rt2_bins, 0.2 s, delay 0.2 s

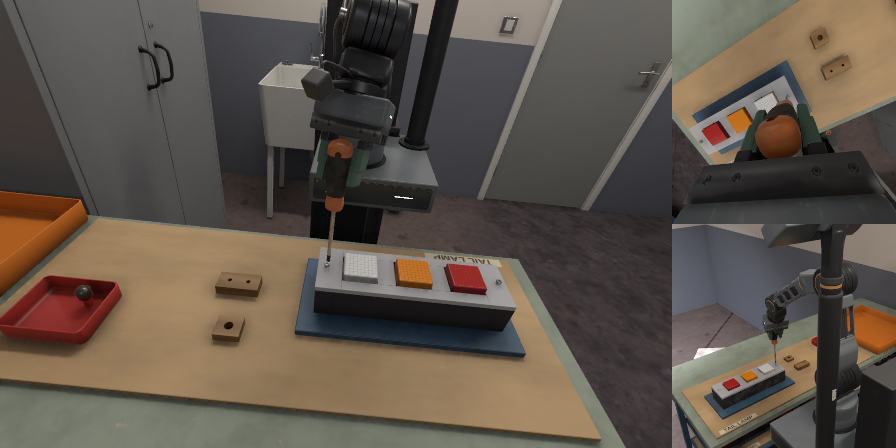R 462 -33 247, 36 -13 -92, -30 -95 2, 33. Base. Camera 880 -28 461, -81 0 -58, -7 99 8

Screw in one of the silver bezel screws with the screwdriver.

0 128 125 128 126 128 189 255 128 128 128
